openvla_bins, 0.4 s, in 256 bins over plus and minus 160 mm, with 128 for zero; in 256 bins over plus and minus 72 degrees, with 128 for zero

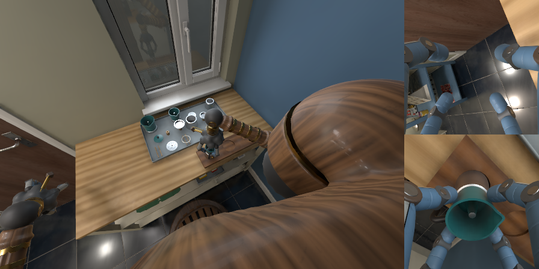R 52 82 828, 0 55 83, 91 -35 23, 63, tips 0 -40 179, 41 0 179, 0 43 179, -41 0 179. L -760 291 650, -63 12 77, 67 -41 62, 90, tips 0 55 179, 54 0 179, 0 -55 179, -54 0 179. Base. Head -29 57. Camera 858, 0 -55 -83

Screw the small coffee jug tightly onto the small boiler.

128 115 108 128 124 121 104 128 122 128 134 128 128 128 136 128 122 128 128 128 128 128 128 128 128 117 128 128 128 128 128 128 128 128 128 128 128 128 128 128 128 128 128
